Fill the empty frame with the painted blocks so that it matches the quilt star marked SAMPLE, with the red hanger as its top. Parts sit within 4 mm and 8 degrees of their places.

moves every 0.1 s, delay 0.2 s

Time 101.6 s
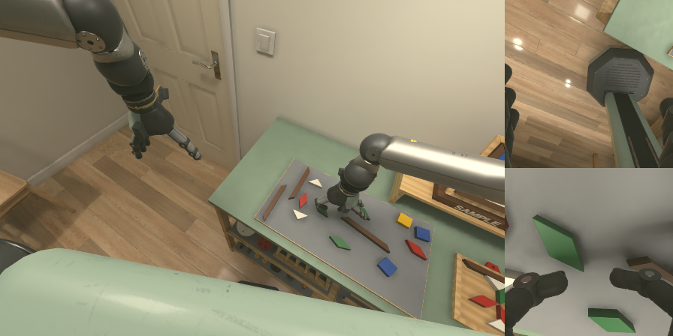C555 R566669329501600499600499494034t500473629i523602629m500525631r477603629e619569285 L441603339499600499599500483126t500576645i523426647m500426647r477426647e388498297

R495499503500495500500
hold
hold
hold
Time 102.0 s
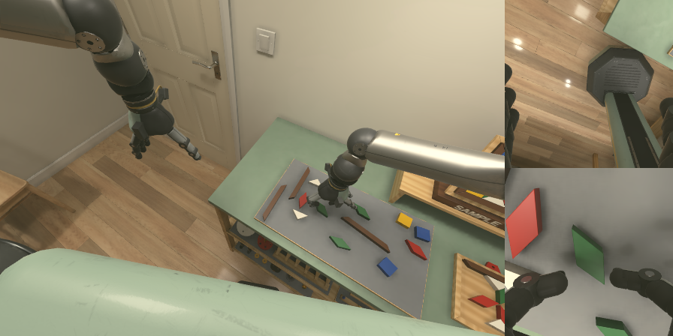C555 R561669332501600499600499508034t500473629i523602629m500525631r477603629e614569291 L441603339499600499599500483126t500576645i523426647m500426647r477426647e387498297

hold
hold
R501500498
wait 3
R501505499501500501500
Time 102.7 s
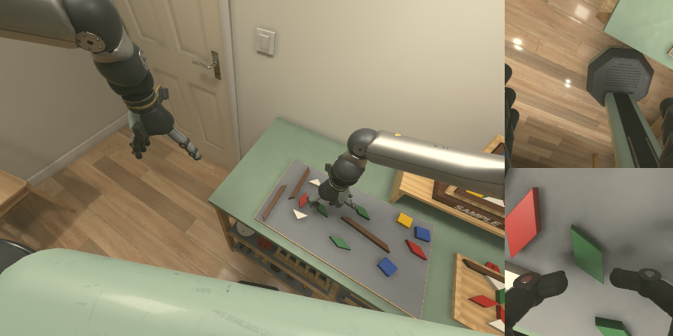C555 R561669332501600499600499508034t500473629i523602629m500525631r477603629e614569291 L441603339499600499599500483126t500576645i523426647m500426647r477426647e387498297

R502511499
R501514499
R500514500
R500512499
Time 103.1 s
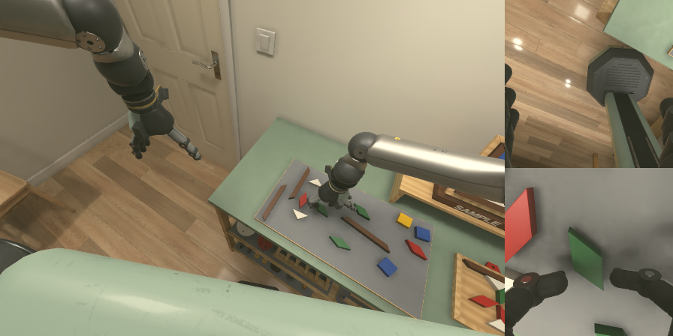C554 R562672332500600500600500508034t500473629i523602629m500525631r477603629e614571290 L441603339499600499599500483126t500576645i523426647m500426647r477426647e387498297

R500507499
hold
R500500499500501500500
hold
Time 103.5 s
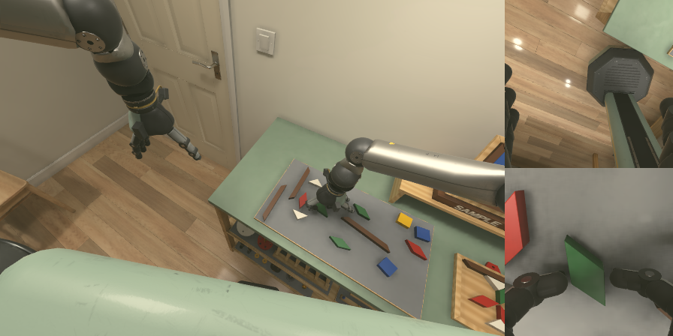C555 R561677332500600500600500508034t500473629i523602629m500525631r477603629e613573290 L441603339499600499599500483126t500576645i523426647m500426647r477426647e387498297

hold
Rt500504500m500496500
Rt500505500m500494500
hold
Rt500503500m500494500
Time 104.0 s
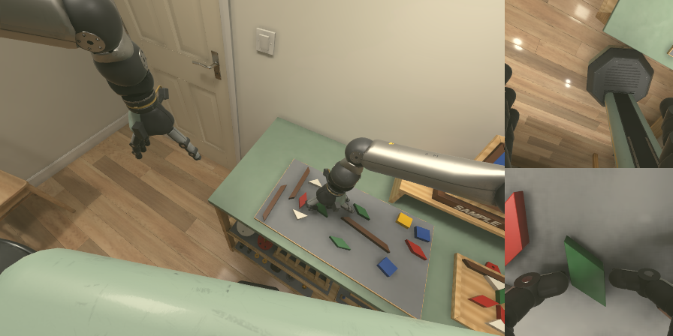C555 R561677332500600500600500507032t500474629i523602629m500524631r477603629e613573290 L441603339499600499599500483126t500576645i523426647m500426647r477426647e387498297

Rt500503500m500494500
Rt500499499m500497498r500499501
Rt500501498i500495504m500495497r500495504
Ri500494505r500494505
R500498498t500504498i500494505m500495498r500494505
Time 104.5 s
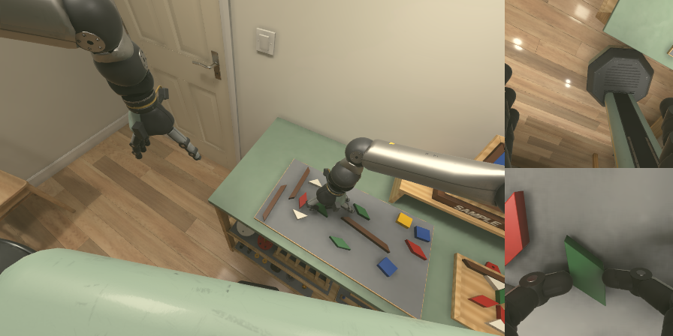C554 R562677332500600500600500507023t500478630i523602629m500519632r477603629e613573290 L441603339499600499599500483126t500576645i523426647m500426647r477426647e387498297

R500493498i500494505r500494505
R501489499i500494505r500494505
R501486500i500493505r500493505
R502485498500501500500
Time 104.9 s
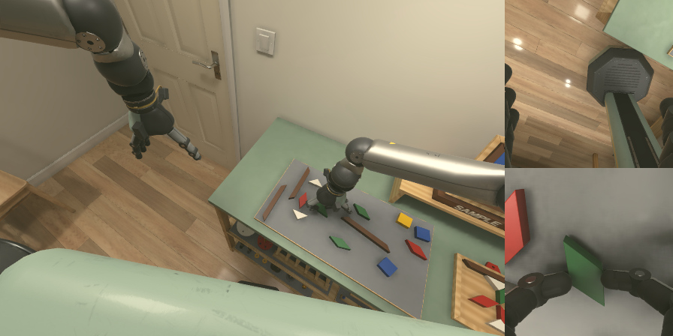C555 R561676332500600500600500507023t500477629i523596635m500517630r477596635e613573290 L441603339499600499599500483126t500576645i523426647m500426647r477426647e387498297

R505486495500503500500
R513490489500506500500i500497501r500497502
R521493483500510500500
R530496476500513500500i500496502r500497501
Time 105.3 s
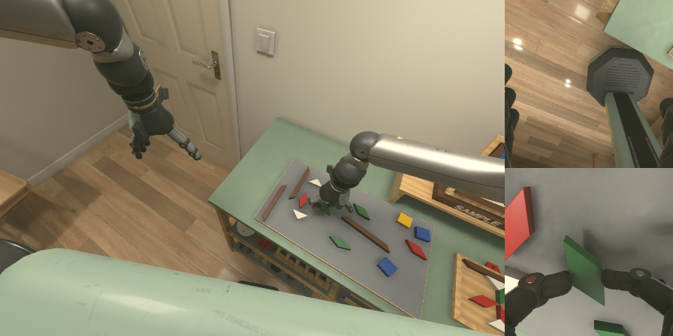C555 R563670331500600500600500505023t500477629i523589640m500518631r477589640e615570289 L441603339499600499599500483126t500576645i523426647m500426647r477426647e388498297

R537499471500515500500i500495503r500499500
R541500468500516500500i500496502r500499501
R542501466500515501500r500496502
R541501467500515500500r500497501
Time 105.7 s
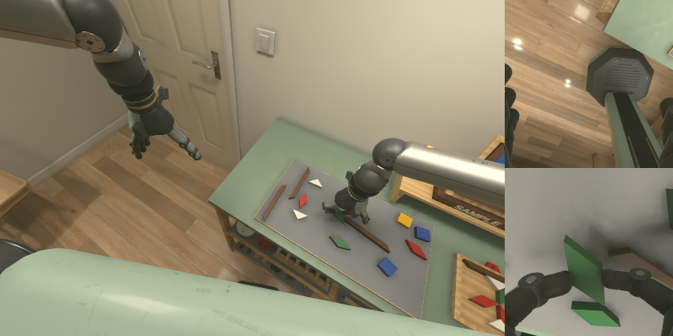C555 R575668322500600500599500487023t500477629i523585642m500518631r477586641e625568278 L441603339500600499599500483126t500576645i523426647m500426647r477426647e387498297

R540501468500515500500r500499500
R541501468499515500500r500499500
R541500468500515500500
R541500468500515500500
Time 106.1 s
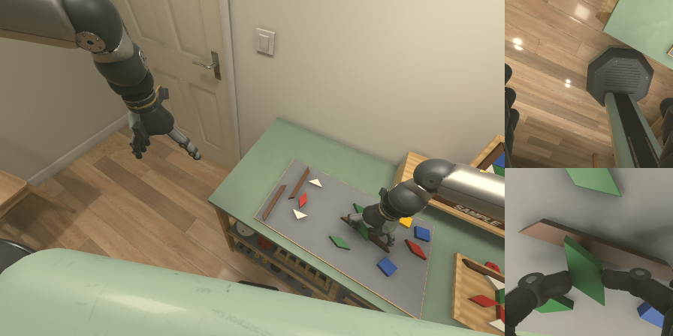C554 R592669308500600500594500465023t500477629i523582643m500518631r477583642e636565258 L441603339499600499599500483126t500576645i523426647m500426647r477426647e387498298

R541500467500515500500
R541501467500515500500
R541501468500515500500
R541501468500515500500
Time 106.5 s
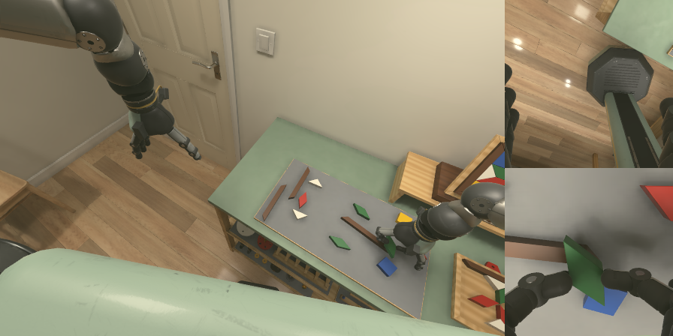C554 R610669295499600500583501444023t500477629i523582643m500518631r477582643e641560238 L441603339499600499599500483126t500576645i523426647m500426647r477426647e387498298

R540500468500515500500
R540500468500515499500
R540500468500515499500
R540500467500515500500
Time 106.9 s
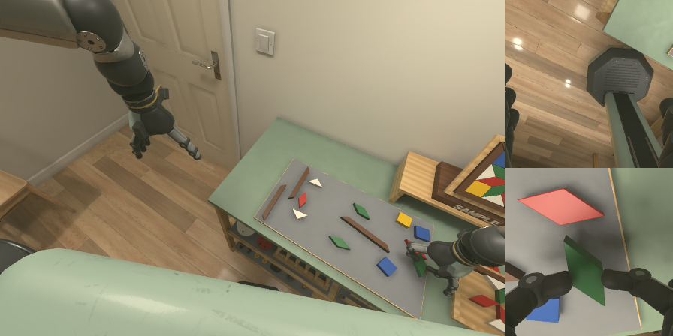C554 R628670281499600500568501427023t500477629i523582643m500518631r477582643e642555222 L441603339499600499599500483126t500576645i523426647m500426647r477426647e387498298

R540500468500515500500e496493477 Le502500501
R540500468500515500500
R541501468500515500500
R538501469500515499500
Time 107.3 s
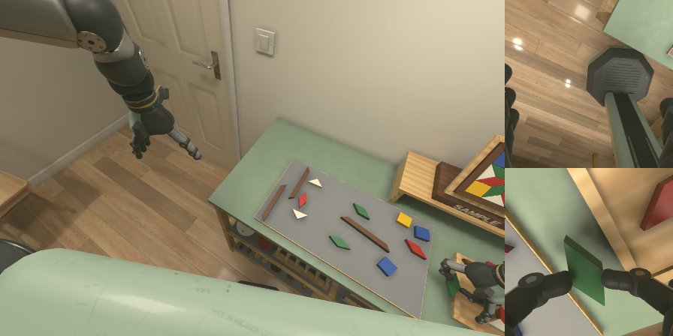C554 R645670267500600500550500413023t500477629i523582643m500518631r477582643e640550211 L441602339499600499599501483126t500576645i523426647m500426647r477426647e387498298

R532500474500514499500
R523499480500512500500
R515499487500509500500
R507499493
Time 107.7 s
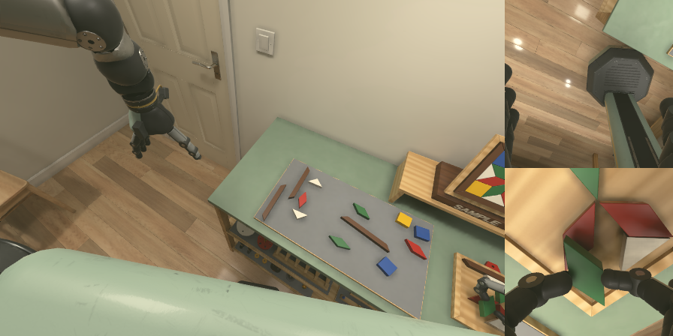C554 R662671255500600500530500405023t500477629i523582643m500518631r477582643e639547206 L441602340499600499599501483126t500576645i523426647m500426647r477426647e387498298

R502499497
hold
hold
hold
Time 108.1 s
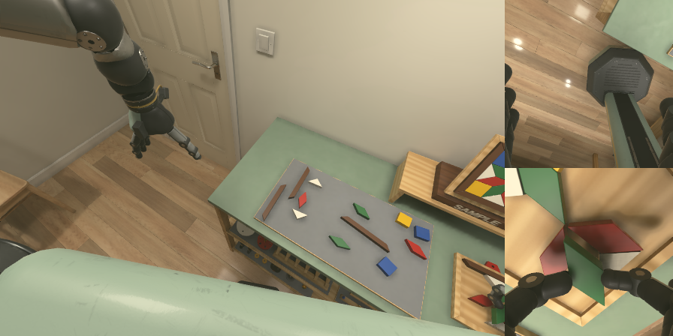C554 R666671251500600500522500402023t500477629i523582643m500518631r477582643e638547205 L441602340499600499599501483126t500576645i523426647m500426647r477426647e387498298

R499498499500501500500
R499500500499501499500
R500504503497501499500
R499507503496500499500
R499507502
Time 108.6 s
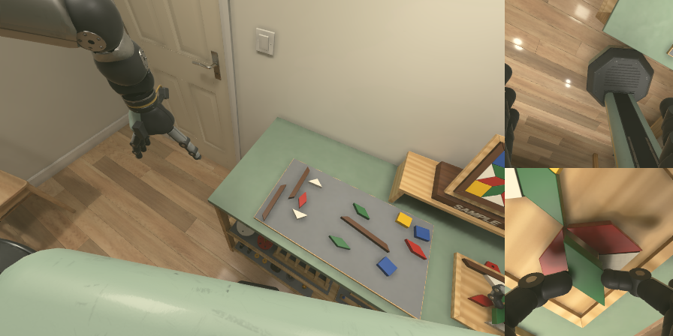C554 R666671252500600499521499402023t500477629i523582643m500518631r477582643e638547205 L441602340499600499599501483126t500576645i523426647m500426647r477426647e387498298

R499506499
R499504499
R499502499
R499501499
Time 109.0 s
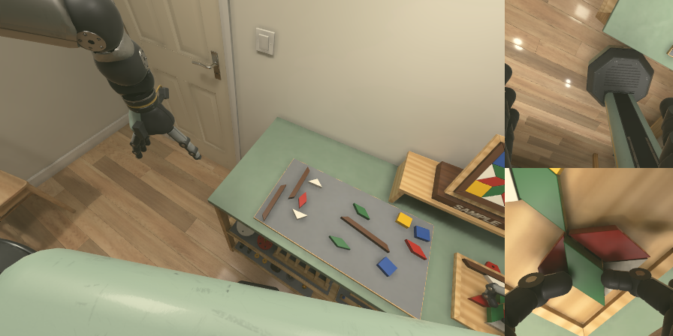C554 R666675252501600496521496402023t500477629i523582643m500518631r477582643e640549209 L441602339499600499599501483126t500576645i523426647m500426647r477426647e387498298

hold
hold
hold
hold
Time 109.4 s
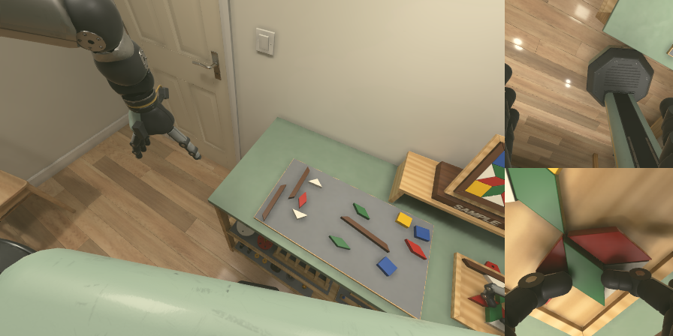C554 R667676252501600496521496402023t500477629i523582643m500518631r477582643e640549210 L441602340499600499599501483126t500576645i523426647m500426647r477426647e387498298

hold
R498499499
hold
R498499500
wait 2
R500498499
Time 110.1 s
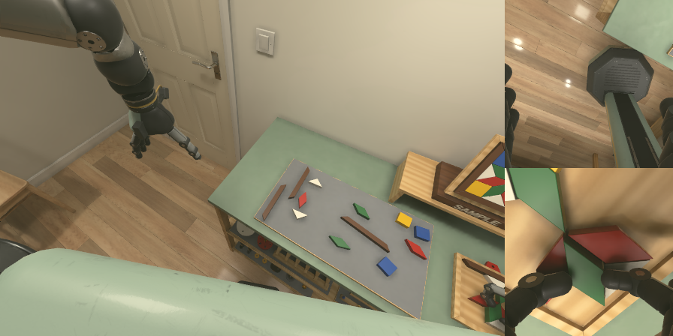C554 R666676252501600496521496402023t500477629i523582643m500518631r477582643e640549210 L441602339499600499599501483126t500576645i523426647m500426647r477426647e387498298

hold
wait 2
R500500499t500502499m500497499
R500501499t500499500m500499500
Rm500501500
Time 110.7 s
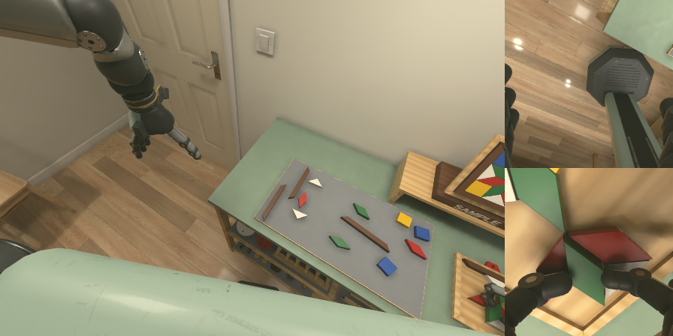C554 R666675252501600496521496402023t500477629i523582643m500518631r477582643e640549210 L441602339499600499599501483126t500576645i523426647m500426647r477426647e387498298

hold
Rt500498500i500505498m500504500r500505497
Rt500496500i500511493m500506500r500511493
R499494499t500497500i500515490r500515490
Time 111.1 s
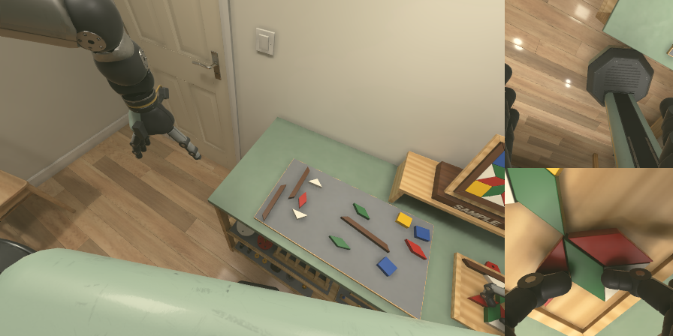C554 R667676252501600496521496402024t500477629i523582643m500518631r477582643e640550210 L441602339499600499599501483126t500576645i523426647m500426647r477426647e387498298

R498489499i500513491r500513491
R495486502500498500500m500502500r500510493
R490485507500496500500i500506496r500506495
R480486513500493500500r500503498
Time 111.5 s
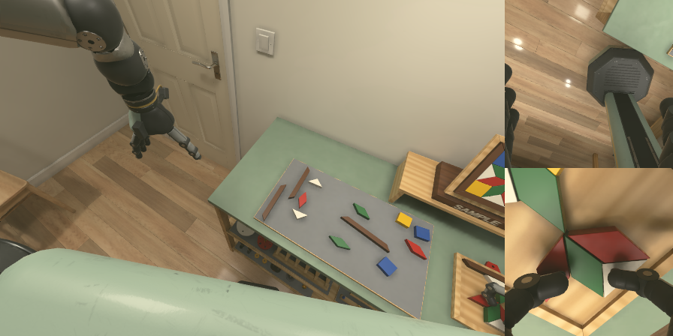C554 R667675252501600496521496402031t500474629i523594636m500523631r477594636e639549209 L441602339499600499599501483126t500576645i523426647m500426647r477426647e387498298

R472488519501490500500t500501500i500502498r500502498
R464491525501488500500
R458494529500488500500i500502498
R455497532500488500500i500503497
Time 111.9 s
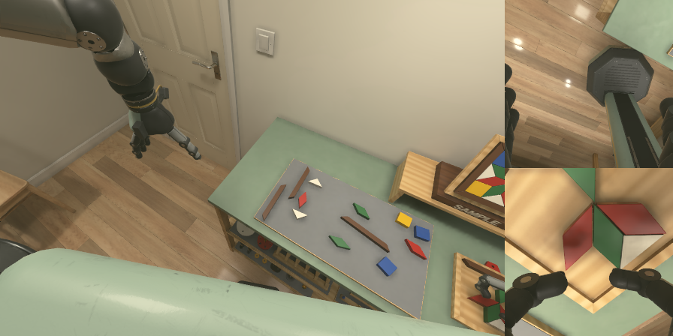C554 R659669258501600497531497405033t500473629i523601631m500524631r477602630e639547207 L441602340499600499599501483126t500576645i523426647m500426647r477426647e387498298

R454499533500487501500
R455500531500487501500
R455499531501488500500
R455499531501488500500
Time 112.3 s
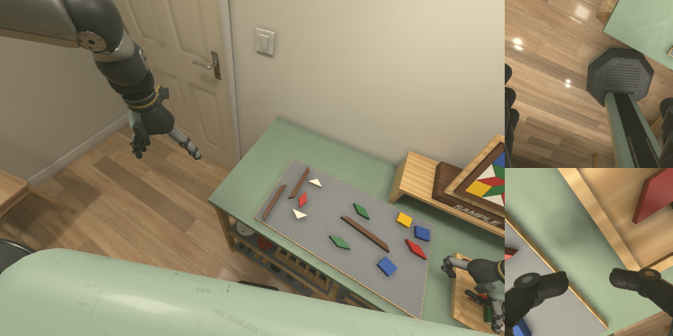C554 R641667271502600497548497413033t500474629i523600631m500524631r477602629e641550214 L441602340499600499599501483126t500576645i523426647m500426647r477426647e387498298

R455499532500487501500e502514539
R456500531500488501500
R456499533501488500500
R455500530500488500500
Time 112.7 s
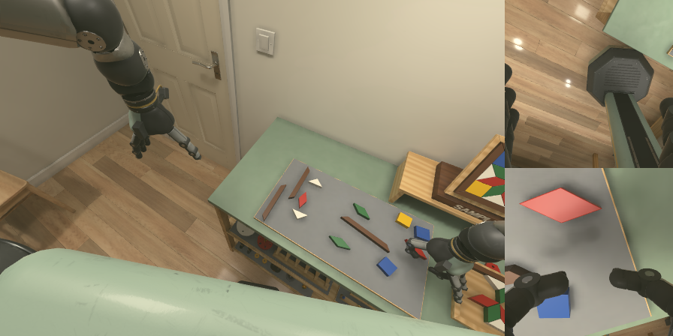C554 R622668285501600498564497423033t500474629i523600631m500524631r477602629e642556228 L441602339499600499599501483126t500576645i523426647m500426647r477426647e387498298

R455500531500487500500
R455499531500487501500
R456499531501488501500e484509549
R456500531501488500500e481509549
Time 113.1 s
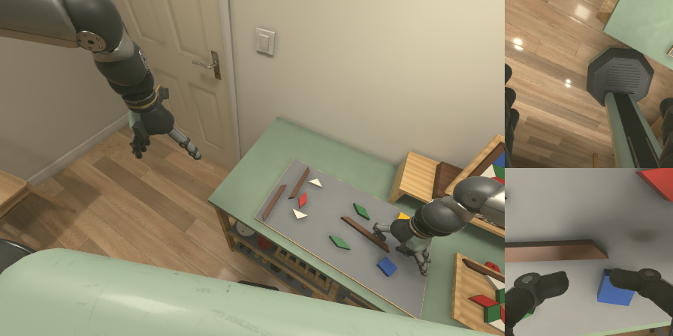C554 R603668299502600498577498437033t500474629i523600631m500524631r477602629e639562247 L441602339499600499599501483126t500576645i523426647m500426647r477426647e387498298

R456500531500488500500e478509548
R455500530500488501500
R456499531500487500500
R456499531501487500500e467502546
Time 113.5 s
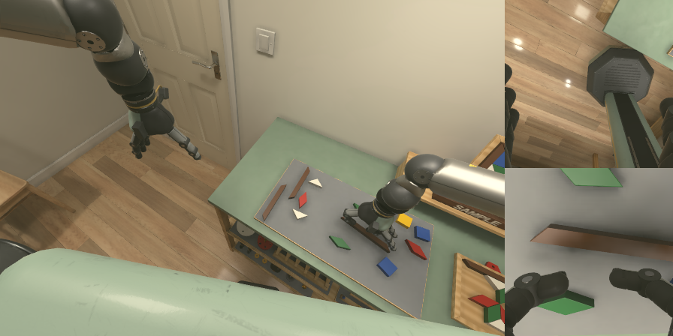C554 R584668313501600499588499452033t500474629i523600631m500524631r477602629e632567267 L441602339499600499599501483126t500576645i523426647m500426647r477426647e387498297

R456499531501488501500e465497544
R456499531500488501500e463497541
R457499530500487500500
R462499527501488500500
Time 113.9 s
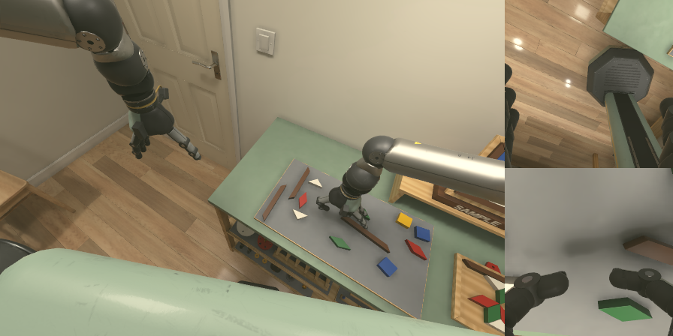C554 R566668327501600500595499469033t500474629i523600631m500524631r477602629e618568286 L441603339499600499599501483126t500576645i523426647m500426647r477426647e388498297

R469500522501489501500
R479500514501492501500
R488499508500495500500
R495499503500497500500
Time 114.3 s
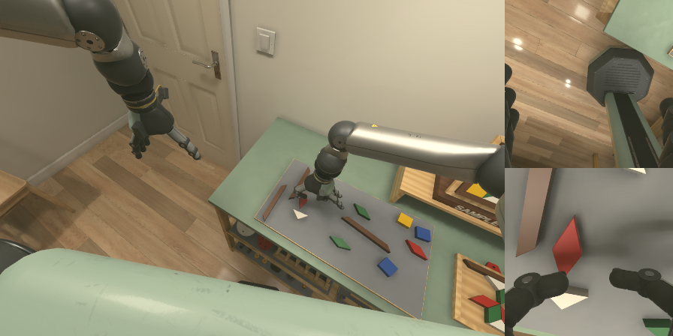C555 R549668339500600499599500487033t500474629i523600631m500524631r477602629e604568299 L441602339499600499599500483126t500576645i523426647m500426647r477426647e388498297

hold
hold
hold
hold
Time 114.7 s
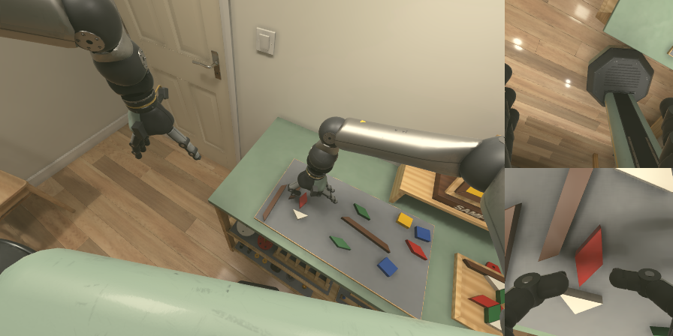C555 R546668341500600499600500492033t500474629i523600631m500524631r477602629e600568302 L441602339499600499599500483126t500576645i523426647m500426647r477426647e388498297

R502500499
hold
hold
R501499498
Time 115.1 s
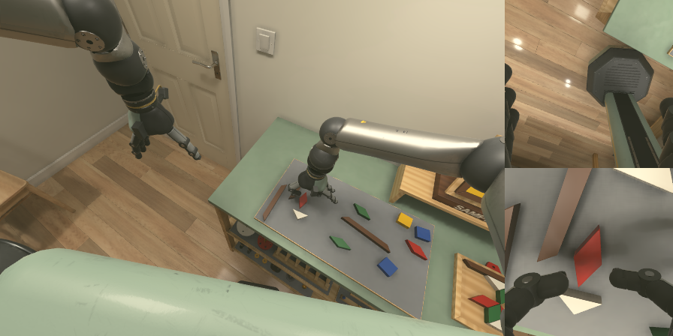C555 R546668341500600500600500492033t500474629i523600631m500524631r477602629e600568302 L441602339500600499599500483126t500576645i523426647m500426647r477426647e388498297

hold
hold
R500506498
R500513497
R500516497501500500500
